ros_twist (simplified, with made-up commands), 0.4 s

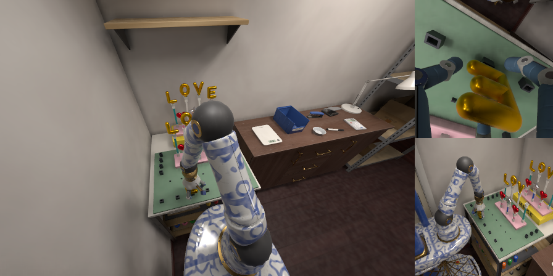R 365 126 65, 0 0 -100, 1 100 0, 62, tips 0 -39 147, 34 19 146, -34 20 147. Base. Head -14 45. Camera 19 131 814, 68 -17 -71, -24 -97 0

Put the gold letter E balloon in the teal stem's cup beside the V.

twist: {linear: {x: 0.000, y: 0.000, z: 0.000}, angular: {x: 0.00, y: 0.00, z: 0.00}}
gripper: {position: 0.038}
thumb: {thumb_x: 0.000, thumb_y: 0.000, thumb_z: 0.000}
index: {index_x: -0.043, index_y: -0.023, index_z: -0.008}
middle: {middle_x: 0.042, middle_y: -0.026, middle_z: -0.007}
cmd_vel: {linear: {x: 0.000, y: 0.000}, angular: {z: 0.000}}
head: {pan: 0.00, tilt: 0.00}
